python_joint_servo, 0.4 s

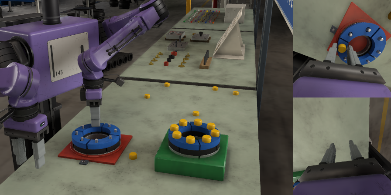R joints 120 94 67 120 51 120 61, 393 -415 114, 0 0 -100, -96 -26 0, 44. L joints 115 4 72 114 86 78 119, 303 -70 70, 1 0 -100, 63 -78 0, 35. Torso joints 723. Base. Camera 1086 -916 595, -52 77 -36, 83 56 0
right.servo_j([2.089, 1.639, 1.173, 2.095, 0.890, 2.086, 1.060])
right.gripper.move(0.044)
left.servo_j([2.012, 0.071, 1.255, 1.986, 1.499, 1.369, 2.072])
left.gripper.move(0.035)
torso.move(0.723)
base.move(0.000, 0.000, 0.000)

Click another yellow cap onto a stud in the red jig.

right.servo_j([2.088, 1.639, 1.173, 2.096, 0.890, 2.085, 1.061])
left.servo_j([2.044, 0.126, 1.283, 1.995, 1.534, 1.409, 2.010])
base.move(0.000, 0.000, 0.001)
